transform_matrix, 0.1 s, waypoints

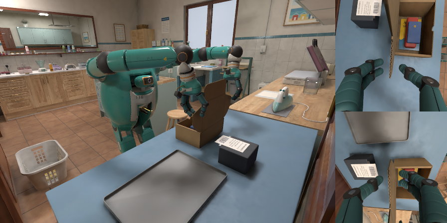R 620 -83 191, 10 25 -96, -99 -3 -12, 34, tips 0 -26 146, 12 25 147, -12 25 147. L 604 217 191, 14 -33 -93, -99 -11 -11, 34, tips 0 26 146, 12 -25 147, -12 -25 147. Base. Camera 1014 -604 447, -69 63 -36, 68 73 -2
right matrix: 0.060 -0.993 0.104 0.620 -0.968 -0.033 0.247 -0.083 -0.242 -0.115 -0.963 0.191; gripper: 0.034; thumb: 0.000 -0.026 0.146; index: 0.012 0.025 0.147; middle: -0.012 0.025 0.147
left matrix: 0.065 -0.988 0.139 0.604 -0.938 -0.108 -0.329 0.217 0.340 -0.109 -0.934 0.191; gripper: 0.034; thumb: 0.000 0.026 0.146; index: 0.012 -0.025 0.147; middle: -0.012 -0.025 0.147
base: 0.000 0.000 0.000

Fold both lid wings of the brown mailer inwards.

right matrix: 0.056 -0.993 0.103 0.620 -0.969 -0.030 0.244 -0.084 -0.239 -0.114 -0.964 0.192; gripper: 0.035
left matrix: 0.069 -0.988 0.141 0.604 -0.939 -0.112 -0.326 0.217 0.338 -0.110 -0.935 0.191; thumb: 0.000 0.028 0.146
